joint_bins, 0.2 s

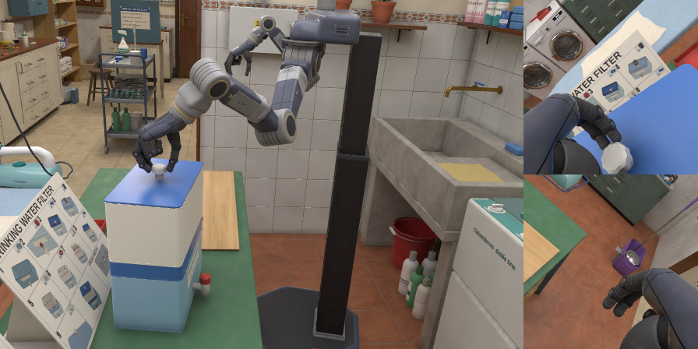R joints 82 59 -48 118 76 -101 -3, 386 -335 400, 0 0 -100, 94 33 0, 53, tips 15 13 124, 24 81 126, 7 81 125, -10 40 66, -21 39 59. L joints 82 66 -19 54 50 -94 -48, 347 704 353, 0 0 -100, -99 -14 0, 31, tips 15 -24 124, 23 -69 125, 6 -70 125, -10 -42 56, -22 -42 51. Torso joints 746. Base. Camera -23 1652 740, 13 -92 -37, -98 -16 6

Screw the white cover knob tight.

128 128 128 128 128 128 128 140 128 128 128 128 128 128 128 128 128 128 128 128 128 128 128 128 115 127 155 106 137 175 98 128 130 128 128 127 128 128 127 128 128 128 128 128 128 128 128 128 128 128
